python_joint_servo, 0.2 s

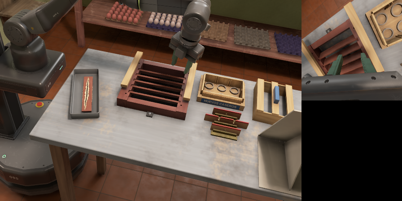R joints 6 58 26 9 103 -68, 732 -99 116, -10 16 -98, 89 -42 -16, 46. Torso joints 347. Base. Camera 765 -1039 808, -10 72 -69, 98 21 8
arm.servo_j([0.101, 1.015, 0.447, 0.153, 1.796, -1.194])
arm.gripper.move(0.046)
torso.move(0.347)
base.move(0.000, 0.000, 0.000)

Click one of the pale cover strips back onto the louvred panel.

arm.servo_j([0.069, 1.032, 0.401, 0.102, 1.788, -1.310])
